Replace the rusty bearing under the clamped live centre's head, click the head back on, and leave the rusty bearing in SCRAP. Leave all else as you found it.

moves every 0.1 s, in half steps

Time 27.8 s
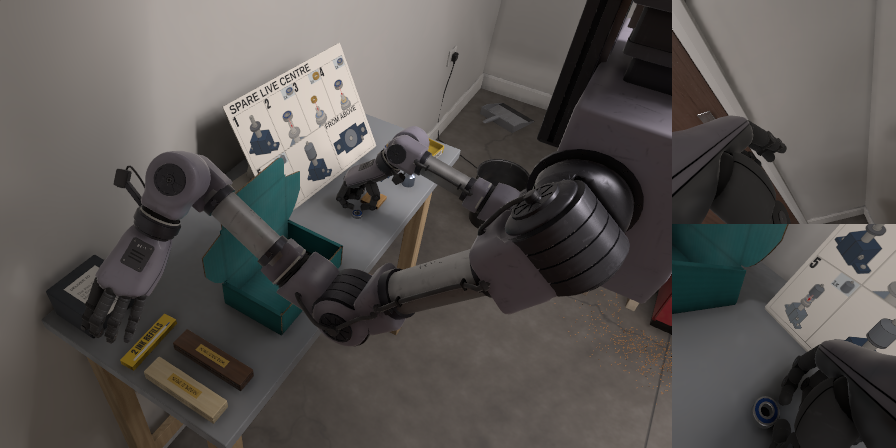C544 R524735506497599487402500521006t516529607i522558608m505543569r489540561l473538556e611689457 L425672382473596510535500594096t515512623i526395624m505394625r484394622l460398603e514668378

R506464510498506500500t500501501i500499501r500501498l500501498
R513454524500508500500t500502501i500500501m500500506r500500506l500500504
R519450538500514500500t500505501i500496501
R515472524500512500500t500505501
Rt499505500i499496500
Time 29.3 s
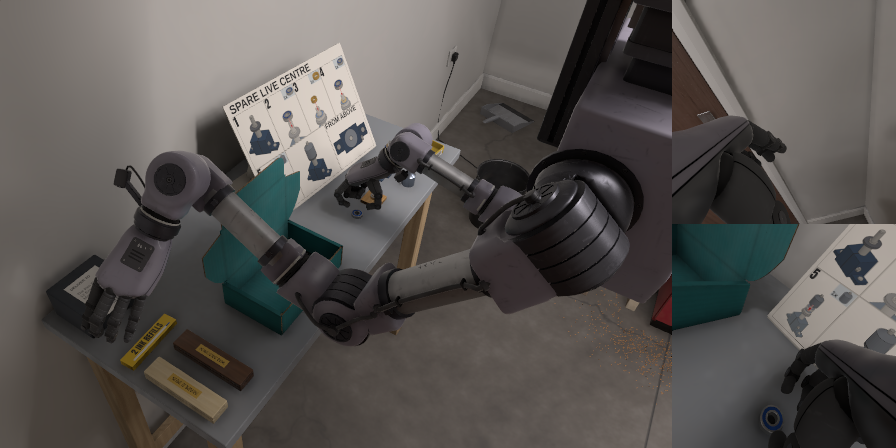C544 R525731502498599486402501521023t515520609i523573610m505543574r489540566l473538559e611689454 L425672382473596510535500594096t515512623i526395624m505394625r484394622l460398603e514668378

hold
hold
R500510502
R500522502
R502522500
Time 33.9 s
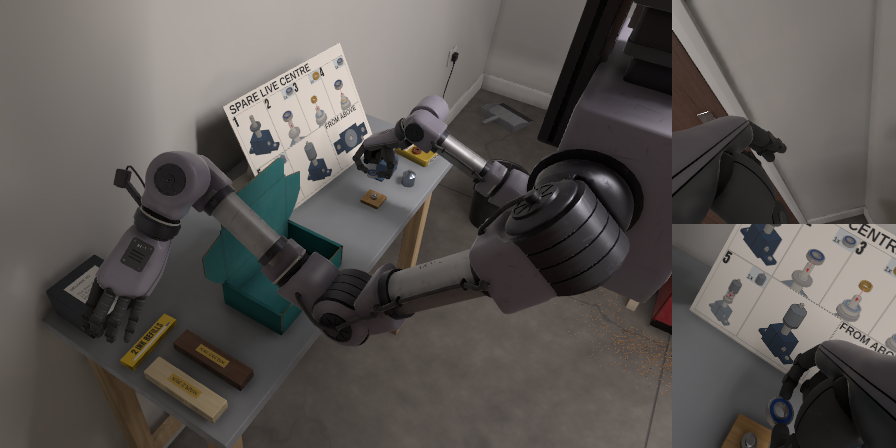C544 R533718521493599486416502555013t516526608i522564609m505544564r488542557l472539552e619688467 L425672382473596510535500594096t515512623i526395624m505394625r484394622l460398603e514668378

R535464573498538500500
R531470565499536498500
R530474561500538498500
R526480552500534498500
R520488542498526500500
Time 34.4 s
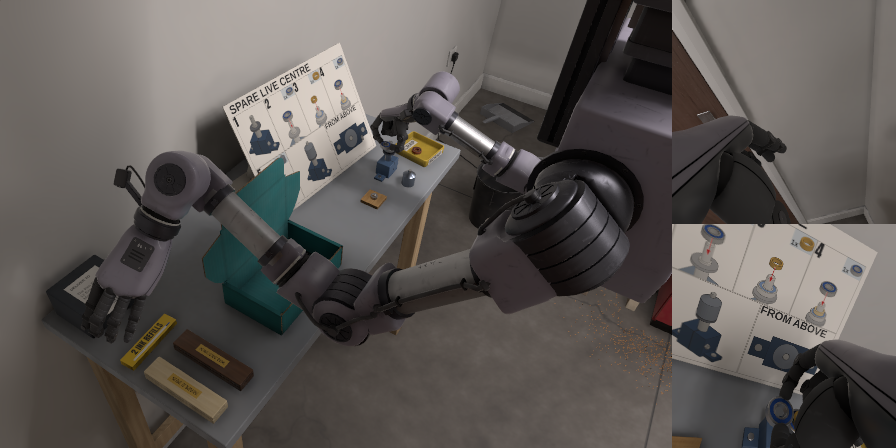C544 R543710540489599488443504582013t516526608i522564609m505544564r488542557l472539552e624685479 L425672382473596510535500594096t515512623i526395624m505394625r484394622l460398603e514668378

R517494537500516500500
R515500531500508498500
R508502516
hold
R500500500
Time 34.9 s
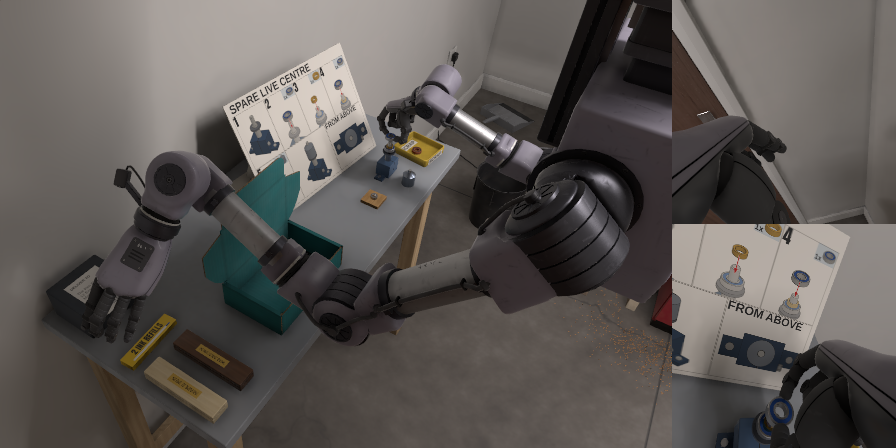C544 R546709547489599488450505587013t516526608i522564609m505544564r488542557l472539552e626683484 L425672382473596510535500594096t515512623i526395624m505394625r484394622l460398603e514668378

hold
R500502500
R500510500502500500500
R502516499501500502500
R502516499
R500516500
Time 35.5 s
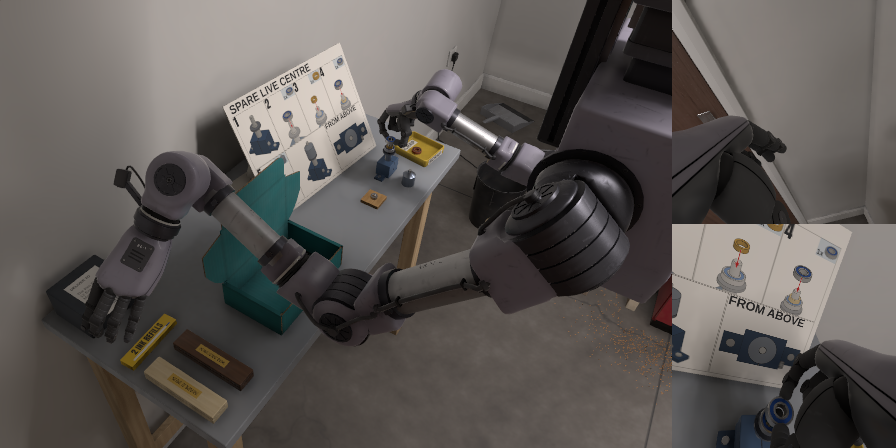C544 R546712547488599489450504587013t516526608i522564609m505544564r488542557l472539552e627684482 L425672382473596510535500594096t515512623i526395624m505394625r484394622l460398603e514668378

R498516501
R500516500
R500510500
hold
Rt501503499
Rm500500501
Rt501504499
hold
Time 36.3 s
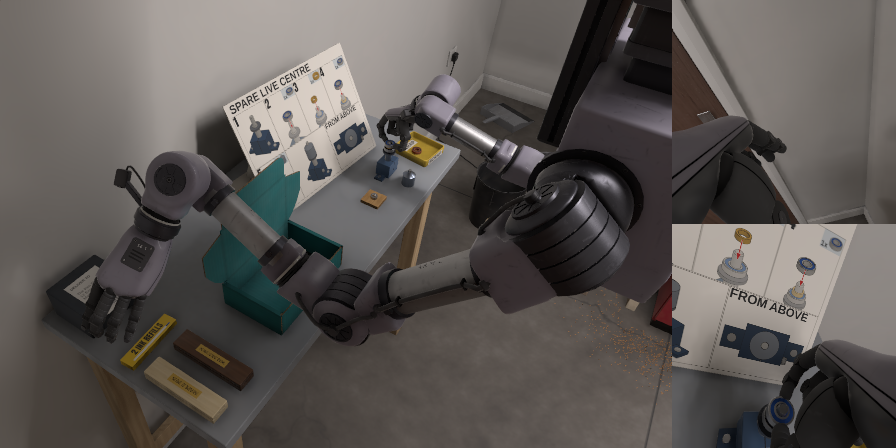C544 R546715547488599489450504587013t516526608i522564609m505544564r488542557l472539552e627684482 L425672382473596510535500594096t515512623i526395624m505394625r484394622l460398603e514668378

Rt501502499i500498499m500500499
Rt500499500i500500501m500500499
Ri500501500
Rt500499500i500501500
Rt500499500i500501499
Rt500498500i500502500
R500500500t500494500i501506500m500500501r500500501l500500501
Rt500493501i501508500m500499505r500499504l500499504
Rt500496500m500499507r500499505l500499505
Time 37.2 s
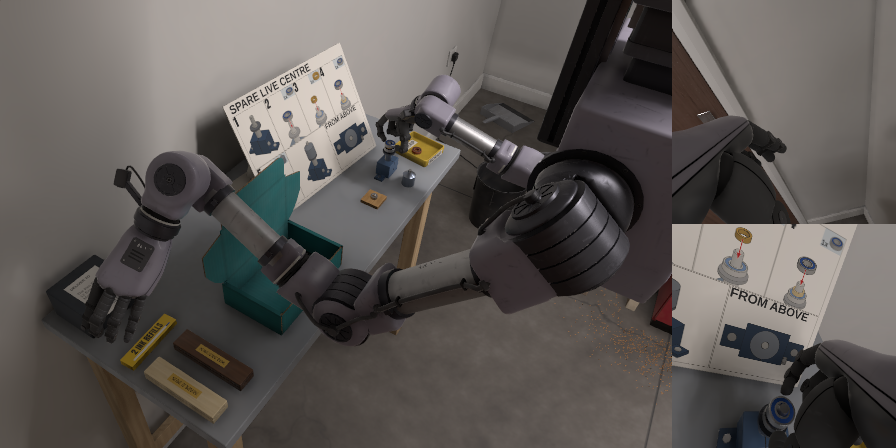C544 R546715547488599489450504587022t515520608i523570609m505544566r488542559l473539554e627684481 L425672382473596510535500594096t515512623i526395624m505394625r484394622l460398603e514668378

Rm500499507r500499506l500499504
Rm500500505r500499505l500499503
Rt500501500l500499502
R508492500499502504500
R523478500498506508500m500500501l500500501
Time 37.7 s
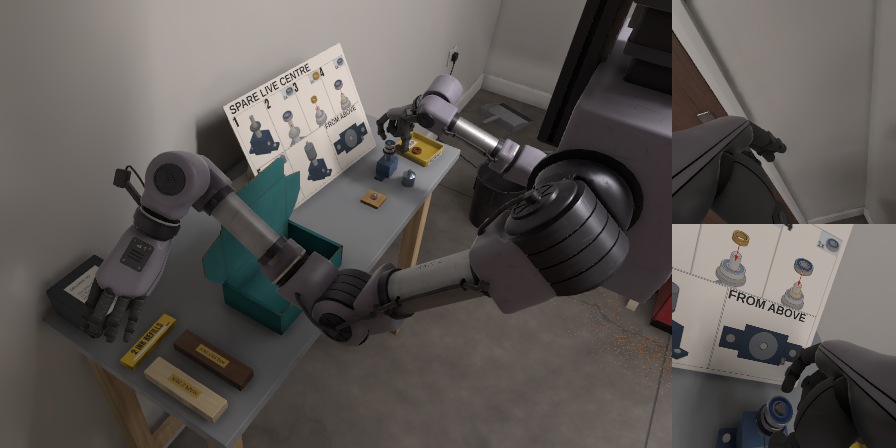C544 R547713547485598489451503587024t515519608i523574609m505543573r489540566l473537559e629684482 L425672382473596510535500594096t515512623i526395624m505394625r484394622l460398603e514668378

R534476494497510514500
R539484485495514521500
R542494480492516525500
R543502476491518527500
R544506472491518529500
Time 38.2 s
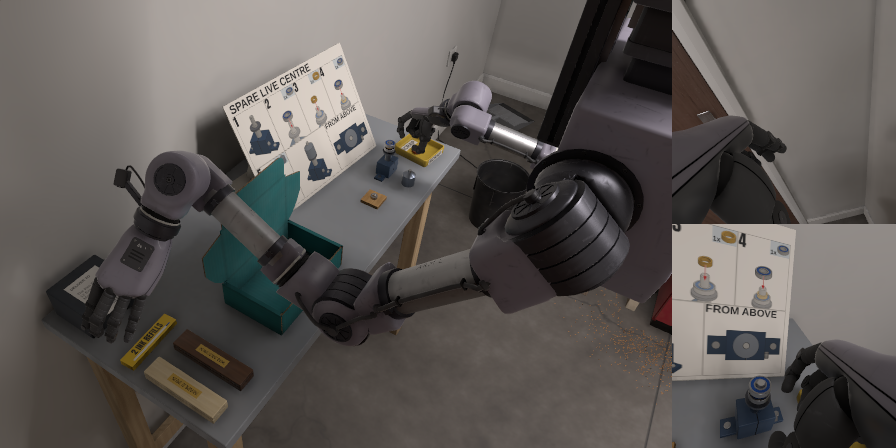C544 R557711542463592487465499594024t515519608i523574609m505543574r489540566l473538559e651679483 L425672382473596510535500594096t515512623i526395624m505394625r484394622l460398603e514668378

R548512466491518529500
R547512468493520529500
R543512469493520529500
R536512472491518529500
R530510479492516525500
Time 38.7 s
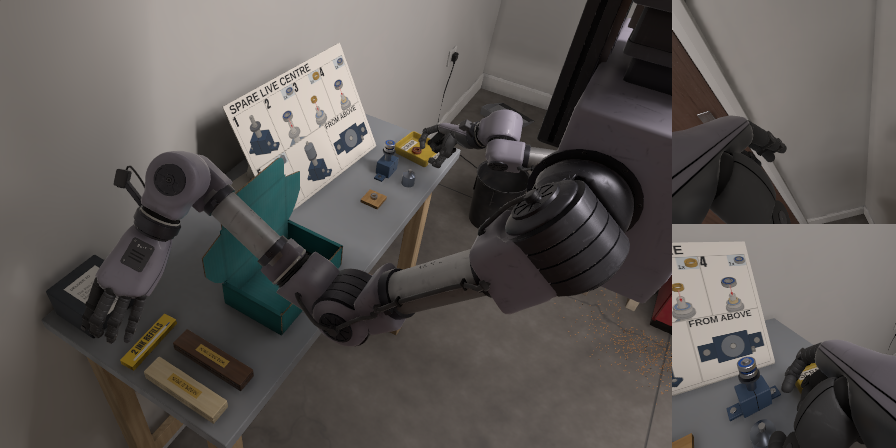C544 R568713534439578489482500598024t515519608i523574609m505543574r489540566l473538559e673671477 L425672382473596510535500594096t515512623i526395624m505394625r484394622l460398603e514668378

R525510482496510517500
R524512479
R518508484500502502500
hold
hold
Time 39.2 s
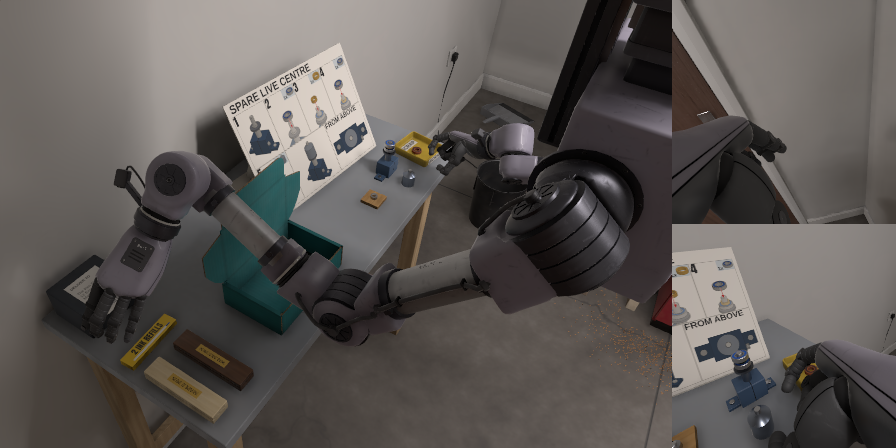C544 R572715530434575490485500599024t515519608i523574609m505543574r489540566l473538559e679667472 L425672382473596510535500594096t515512623i526395624m505394625r484394622l460398603e514668378

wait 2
Ri500500501
Rt500498504i500504506m500500505
Rt500489512i501514514m500507525
Rt500477515i502525514m500532545
Rt500473510i502525508m500557543
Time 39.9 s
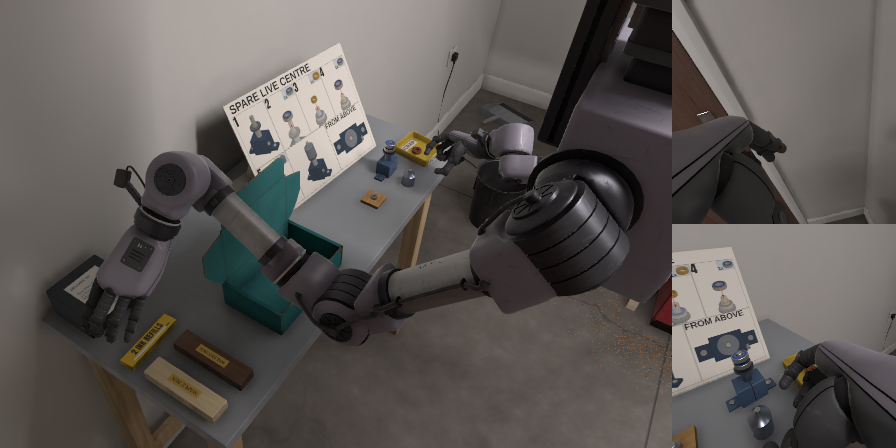C544 R572715530434575490485500599036t515513617i524584621m505545590r489540566l473538559e679668472 L425672382473596510535500594096t515512623i526395624m505394625r484394622l460398603e514668378

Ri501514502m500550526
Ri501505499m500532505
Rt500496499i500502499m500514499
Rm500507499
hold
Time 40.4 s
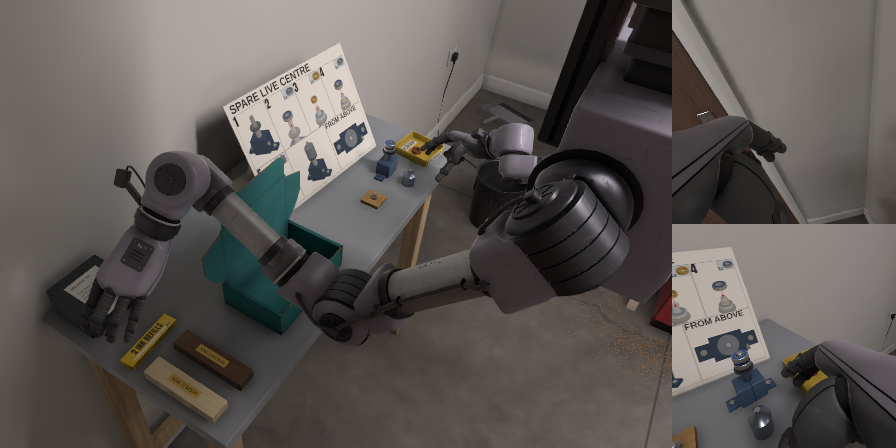C544 R572715530434575490485500599096t515489623i526605624m505605625r489540566l473538559e679668472 L425672382473596510535500594096t515512623i526395624m505394625r484394622l460398603e514668378

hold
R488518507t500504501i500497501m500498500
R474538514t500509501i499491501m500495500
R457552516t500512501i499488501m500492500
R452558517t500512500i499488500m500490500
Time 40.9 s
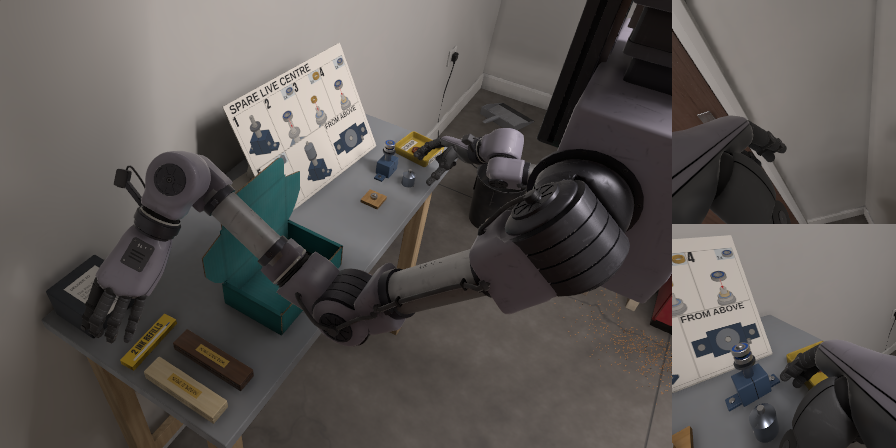C544 R568720532434574490485500599091t515494624i525599625m505603625r489540566l473538559e670676468 L425672382472596510535500594096t515512623i526395624m505394625r484394622l460398603e514668378

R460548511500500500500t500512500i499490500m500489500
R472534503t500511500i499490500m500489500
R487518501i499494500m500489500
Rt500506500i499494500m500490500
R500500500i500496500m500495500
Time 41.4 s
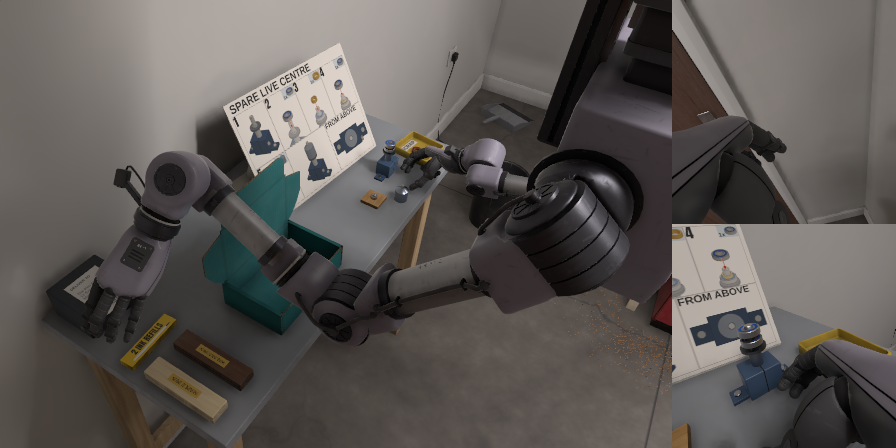C544 R560730534434574490485500599058t515511624i524584625m505584625r489540566l473538559e659682464 L425672382473596510535500594096t515512623i526395624m505394625r484394622l460398603e514668378

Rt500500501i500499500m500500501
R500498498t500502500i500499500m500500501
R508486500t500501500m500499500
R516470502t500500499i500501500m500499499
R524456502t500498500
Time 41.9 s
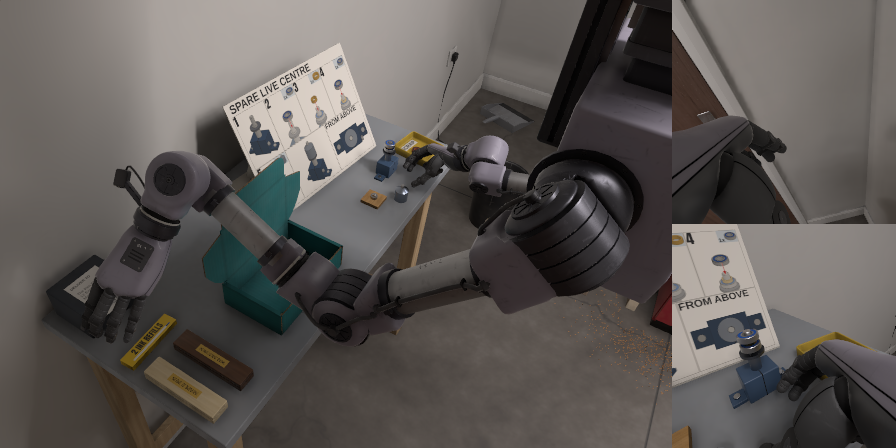C544 R562726534434574490485500599053t515513624i524581625m505582625r489540566l473538559e662680466 L425672382473596510535500594096t515512623i526395624m505394625r484394622l460398603e514668378

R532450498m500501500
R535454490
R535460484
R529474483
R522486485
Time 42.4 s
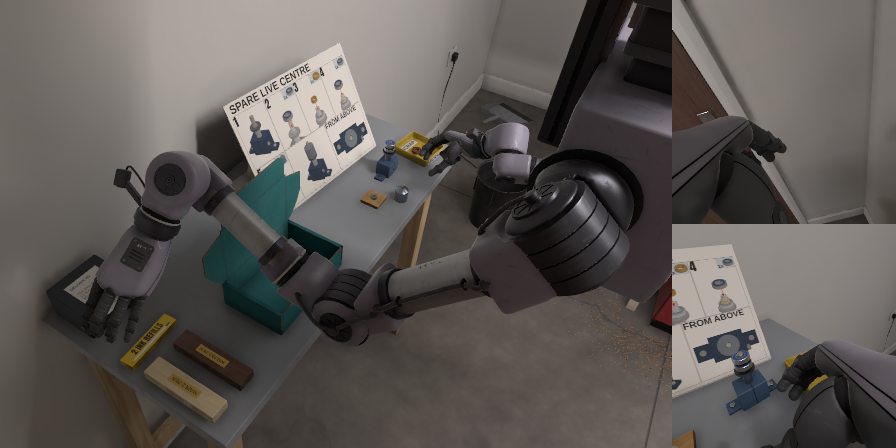C544 R571715532434575490485500599056t515511624i524582625m505583625r489540566l473538559e677669472 L425672382473596510535500594096t515512623i526395624m505394625r484394622l460398603e514668378

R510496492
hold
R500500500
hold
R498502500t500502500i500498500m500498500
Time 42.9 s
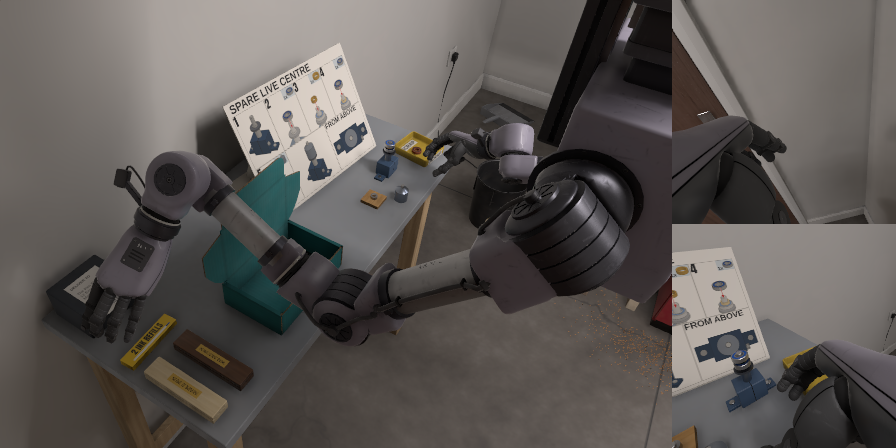C544 R572715530434574490485500599056t515511624i524582625m505583625r489540566l473538559e679667472 L425672382473596510535500594096t515512623i526395624m505394625r484394622l460398603e514668378

R487512493500498500500t500504500
R474522481500494500500t500508500i500496500m500497500r500500498l500500498
R456532468500490500500t500501500i500499500m500499500r500500501l500500501
R446540462500486500500r500500501l500500501
R445542464500486500500l500500501
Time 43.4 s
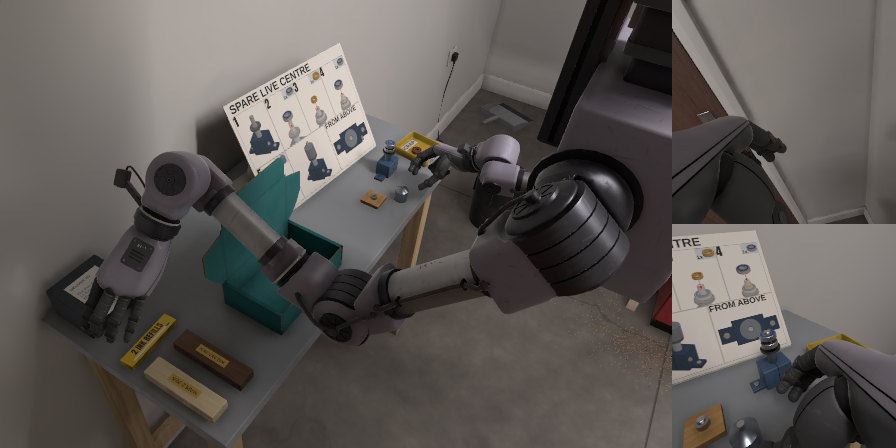C544 R562723523435574485477500597050t515515624i523580625m505580625r489540566l473538560e668678461 L425672382472596510535500594096t515512623i526395624m505394625r484394622l460398603e514668378

R448542469500486500500t500498500
R460534478
R474524487500496500500
R489512495
R498504500
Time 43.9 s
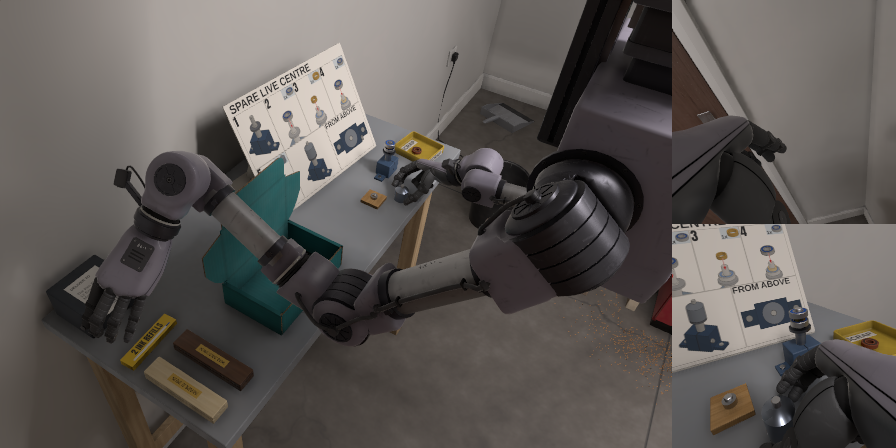C544 R554730519436574481471500596052t515514624i523580625m505580625r489540566l473538560e656685453 L425672382473596510535500594096t515512623i526395624m505394625r484394622l460398603e514668378

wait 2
Rt500502500i500498500m500498500
Rt500505500i500495500m500495500
Rt500509500i499492500m500492500
Rt500511500i499490500m500490500
Rt500511500i499489500m500489500
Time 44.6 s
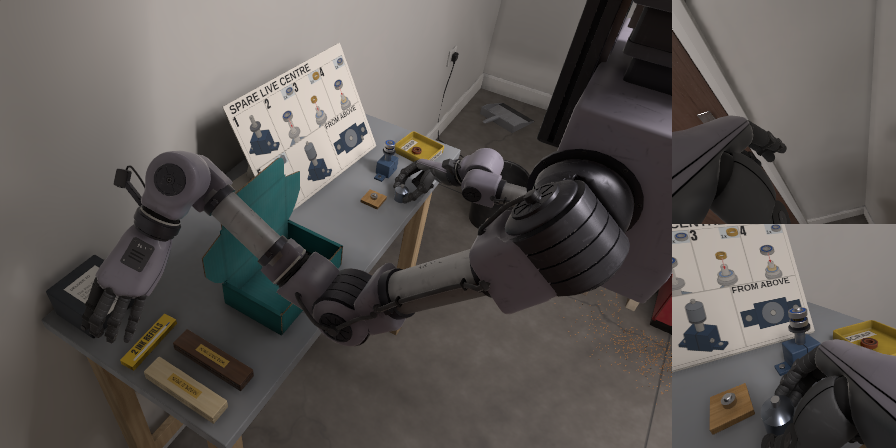C544 R554730519436574481471500596036t515521624i523572625m505573625r489540566l473538560e656684454 L425672382473596510535500594096t515512623i526395624m505394625r484394622l460398603e514668378

Rt500510500i499489500m500489500
Rt500504499i500497499m500498499
Rt502520494i499492497m500493496r500500497l500500498
Rt504535486i499486495m500487493
Rt504538484i499482494m500484493r500500497l500500497
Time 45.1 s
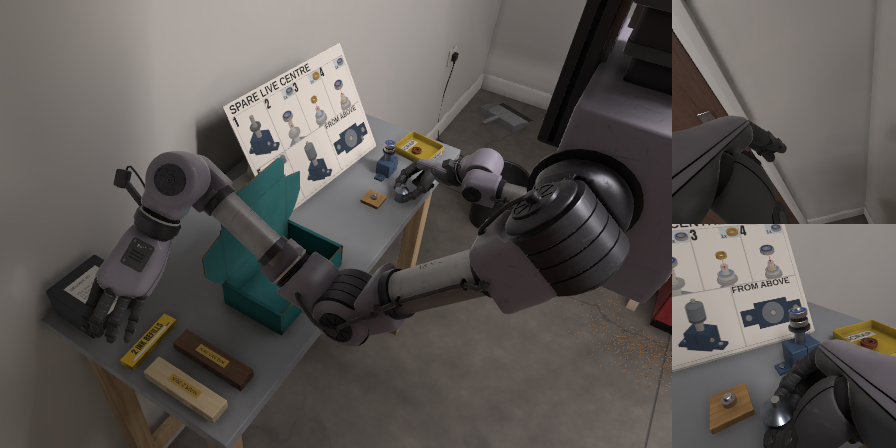C544 R554730519436574481471500596027t515526624i522569625m505568625r489540564l473538558e656684454 L425672382473596510535500594096t515512623i526395624m505394625r484394622l460398603e514668378

R500498500t504538483i498479493m500481492r500500497
R498490500501500494500t504537484r500500497l500500498
R498482500502500490500r500500497l500500498
R498474501502500492500t506537484r500500497l500500498
R500466500501500494500
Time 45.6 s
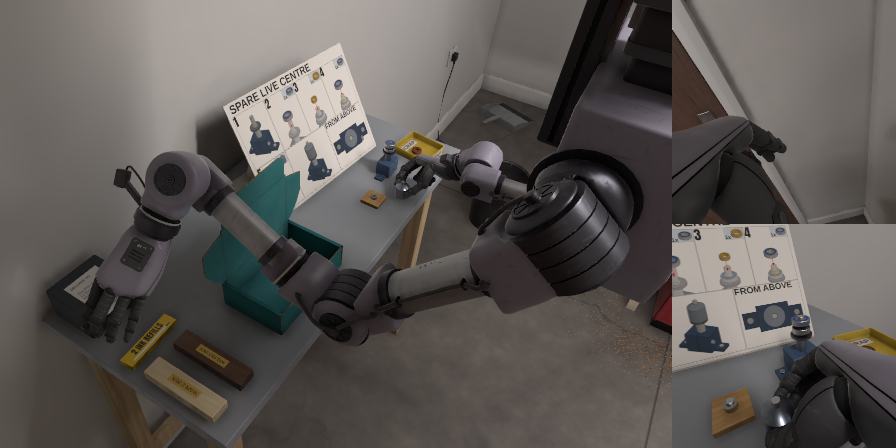C544 R554726519440578482472500596027t514527624i522569625m505568625r489540559l473538554e655685453 L425672382473596510535500594096t515512623i526395624m505394625r484394622l460398603e514668378

R500446500501500496500r500501497l500501498
R499430504500500498500
R495424519
R488428538r500501499l500501498
R482440564
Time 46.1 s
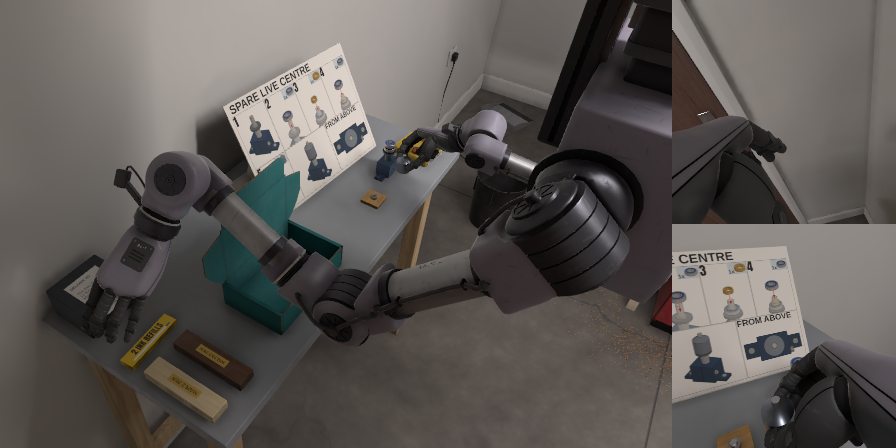C544 R552707524441579482472500596026t514527624i522569625m505568625r488541556l473539552e657683463 L425672382473596510535500594096t515512623i526395624m505394625r484394622l460398603e514668378

R477454585
R476472589r500501499l500501499
R475482582
R483496560
R490506539
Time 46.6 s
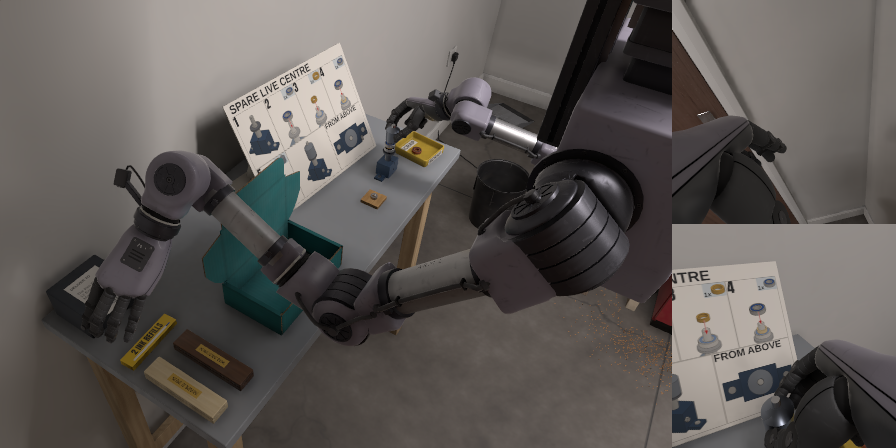C544 R547702544441579482471500596026t514527624i522569625m505568625r488543555l472540551e652678486 L425672382473596510535500594096t515512623i526395624m505394625r484394622l460398603e514668378

R496508517
hold
hold
hold
R500504500499500504500
R500506500499500506500
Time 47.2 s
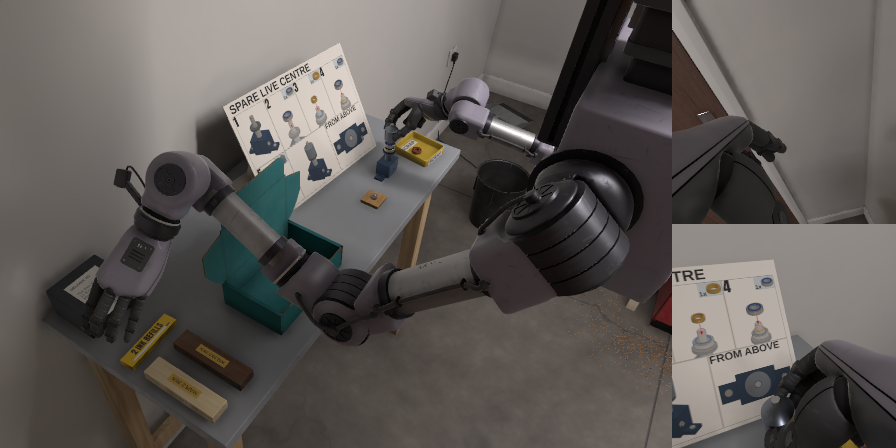C544 R546703546441578482472500596026t514527624i522569625m505568625r488543555l472540551e651678487 L425672382473596510535500594096t515512623i526395624m505394625r484394622l460398603e514668378

R502508499499500506500
R502510499497500505500
R502516500497500503500
R500520502
R498526500t507537484m500481493
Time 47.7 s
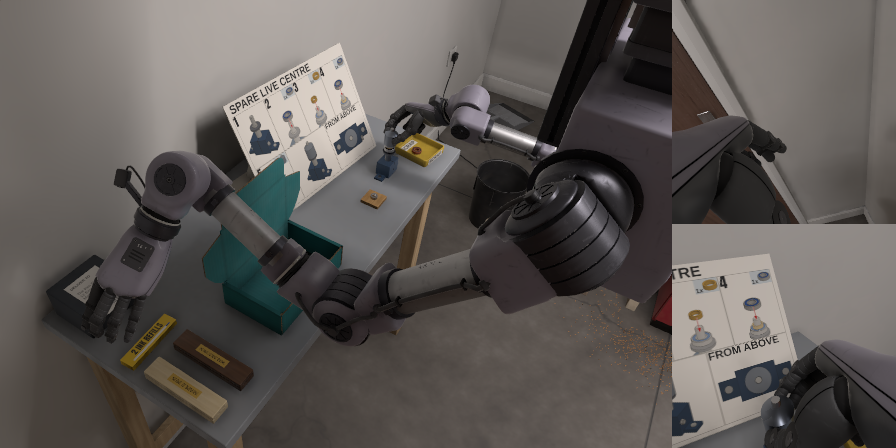C544 R546707546437575481471501596026t514527624i522569625m505568625r488543555l472540551e652678485 L425672382473596510535500594096t515512623i526395624m505394625r484394622l460398603e514668378

R500528500
R500526500
R500526498
R499524498
R500528498
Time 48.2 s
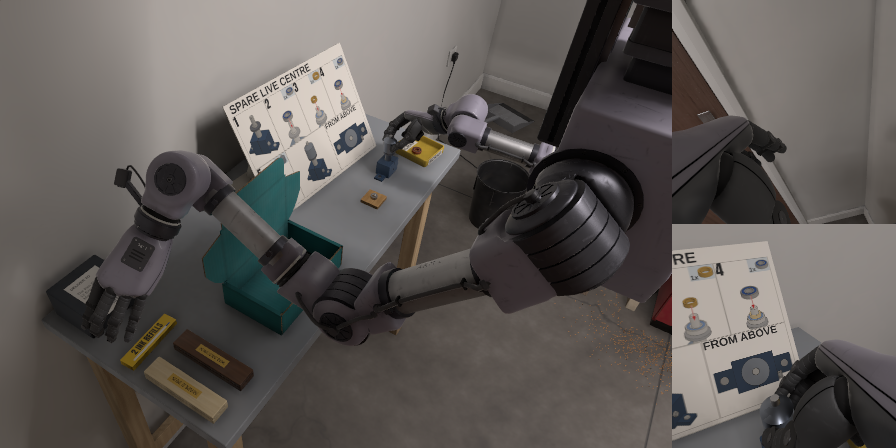C544 R546712546437575481471500596026t518526624i522568625m505567625r488543555l472540551e650680482 L425672382473596510535500594096t515512623i526395624m505394625r484394622l460398603e514668378

Rt502538483m500482492
hold
R499520496
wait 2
R500512494
R500504494
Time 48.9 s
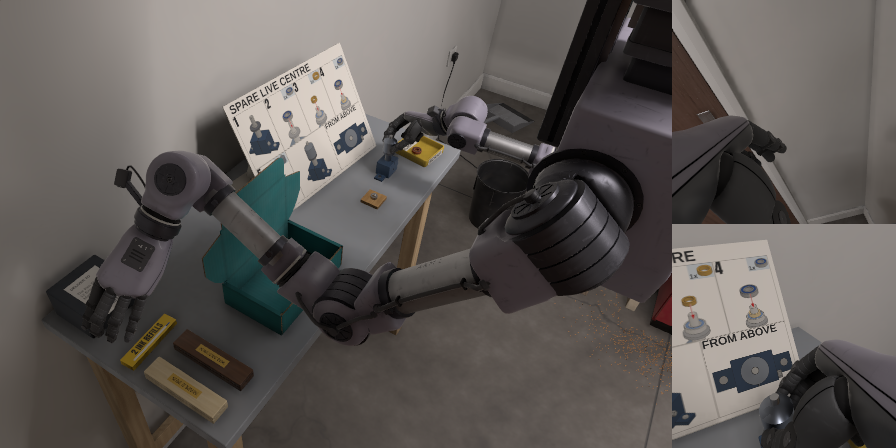C544 R546713547437575481471500596026t517525624i522567625m505566624r488543555l472540551e650680482 L425673382473596510535500594096t515512623i526395624m505394625r484394622l460398603e514668378

R499498496
R499494496
R499494496
R499494498
Rt506537484
hold
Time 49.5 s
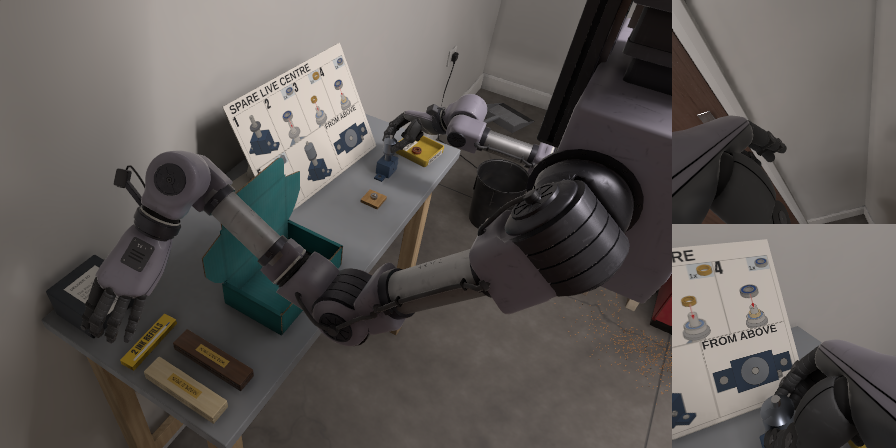C544 R546712546437576481472501596027t515526624i522568625m505567625r488543555l472540551e650680483 L425672382473596510535500594096t515512623i526395624m505394625r484394622l460398603e514668378

R500496498t505529490i499485496m500486495
Rt501510498i500495499m500495499
Rt499500500i500501500m500501500
Rt499499500
hold
Rt500499500i500500499m500500499
Rt501497500i500502500m500502500
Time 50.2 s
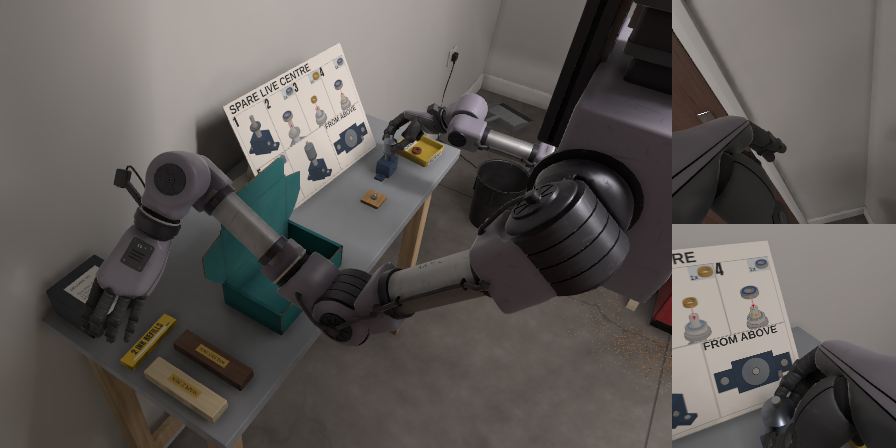C544 R546712546437575481471501596031t514524624i523571625m505570625r488543555l472540551e650680483 L425672382473596510535500594096t515512623i526395624m505394625r484394622l460398603e514668378

Rt501492500i501506500m500506500r500499503l500499502
Rt501491500i501511500m500511500r500499505l500499504
Rt500492500i501510500m500511500r500499505l500499504
Ri500505500m500505500r500499506l500499505
Ri500500501r500499505l500499504
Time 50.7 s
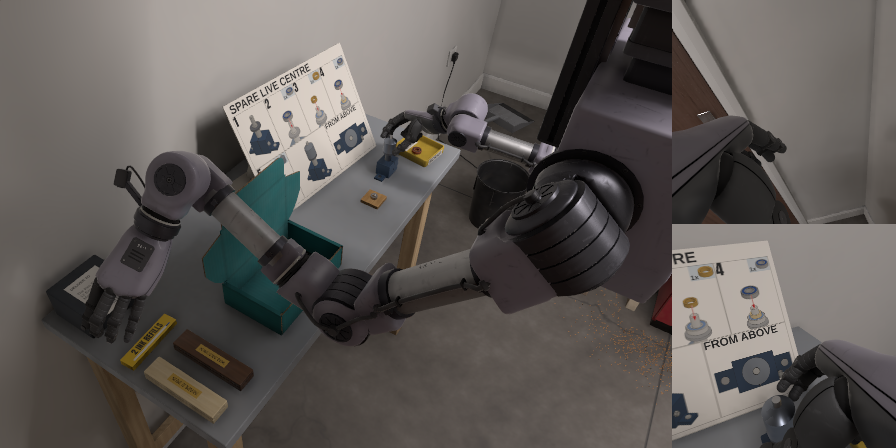C544 R546712546437575481471501596053t515513624i524582625m505581625r489541562l473539556e650680483 L425672382473596510535500594096t515512623i526395624m505394625r484394622l460398603e514668378

R502498500i500498500r500499505l500499504
R512484503i500499500
R525468506
R539450508
R548436506
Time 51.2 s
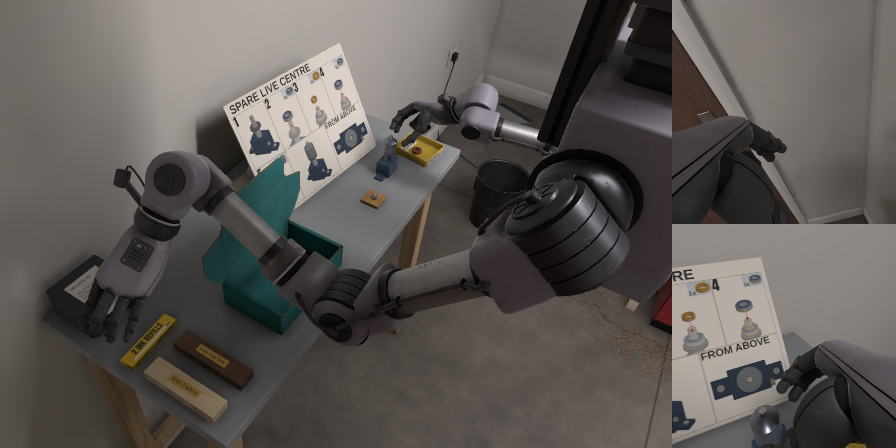C544 R553703547437575481472501596053t515513624i524580625m505581625r489540566l473538559e659673489 L425672382473596510535500594096t515512623i526395624m505394625r484394622l460398603e514668378

R549430502
R541434500
R530448497
R519466497500500502500
R507484496
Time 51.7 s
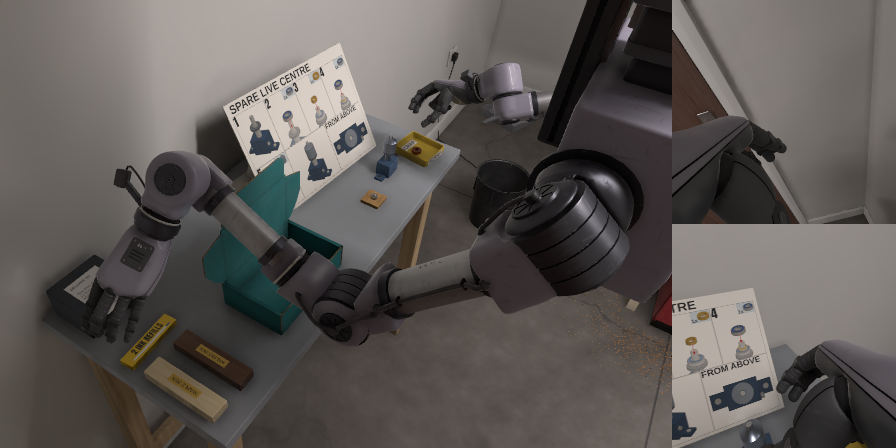C544 R562690547437576482472500596053t515513624i524580625m505581625r489540566l473538559e677639510 L425672382473596510535500594096t515512623i526395624m505394625r484394622l460398603e514668378

R501496496
hold
hold
hold
hold
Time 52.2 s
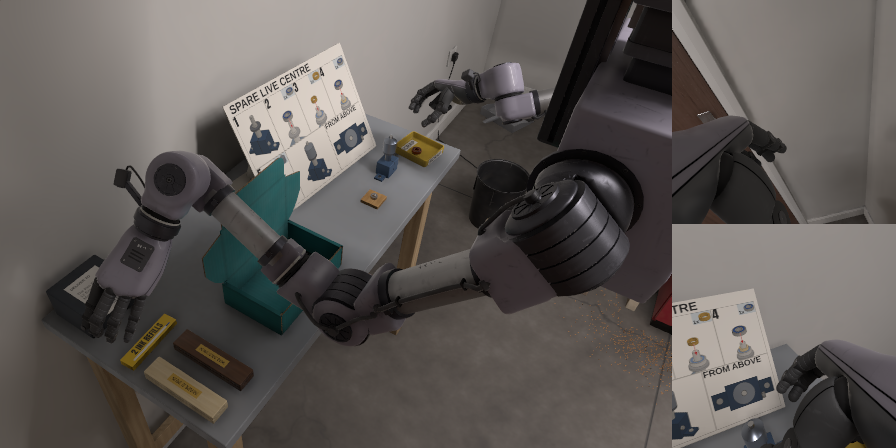C544 R562689546437575481472500596053t515513624i524580625m505581625r489540566l473538559e677636511 L425672382473596510535500594096t515512623i526395624m505394625r484394622l460398603e514668378

hold
hold
hold
hold
hold
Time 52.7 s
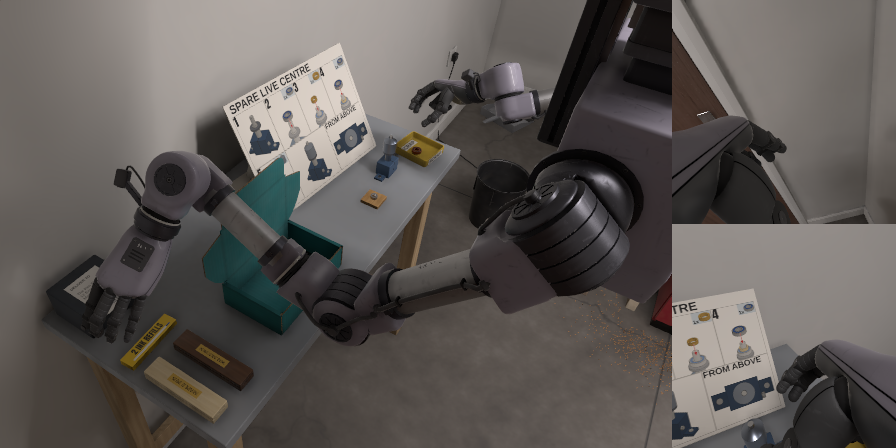C544 R562689547437575481472500596053t515513624i524580625m505581625r489540566l473538559e677636511 L425672382473596510535500594096t515512623i526395624m505394625r484394622l460398603e514668378

done
